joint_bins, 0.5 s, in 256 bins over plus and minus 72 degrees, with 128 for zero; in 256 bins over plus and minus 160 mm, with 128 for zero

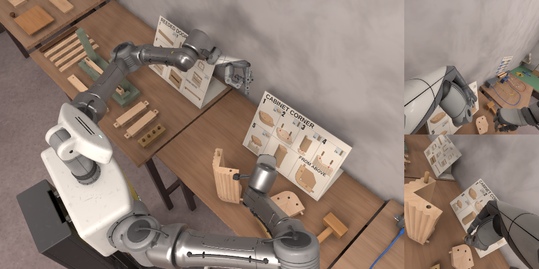R joints 93 67 -120 129 30 -31 76, 553 -152 277, -2 -3 -100, 75 66 -3, 0, tips 16 38 135, 18 60 136, 7 47 74, -11 45 66. L joints 57 53 -34 119 76 -57 75, 627 47 519, -19 -74 -64, -97 25 0, 0, tips 22 -47 87, 19 -51 134, 7 -47 80, -11 -43 72. Torso joints 836. Camera 145 -606 1572, 21 48 -85, 83 -55 -10

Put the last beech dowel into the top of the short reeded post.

168 116 108 141 155 157 94 1 128 128 128 128 128 128 128 128 128 128 128 128 128 128 128 128 128 128 128 0 128 128 128 128 128 128 128 128 128 128 128 128 127
